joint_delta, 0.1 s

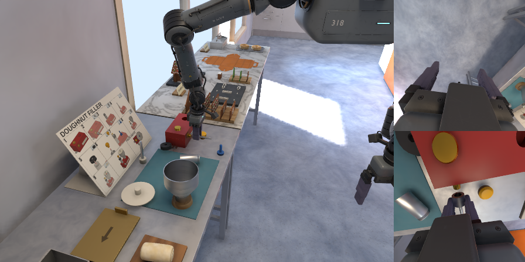R joints 0 73 -122 89 31 -16 -164, -123 -503 62, 0 0 -100, -96 27 0, 26. L joints 19 -7 -36 88 19 -108 18, 463 -6 270, 0 0 -100, 0 -100 0, 94. Torso joints 720. Base. Camera 1027 -455 827, -84 -4 -54, -5 100 0

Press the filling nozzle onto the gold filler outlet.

R497489501484499503504489 B500500500
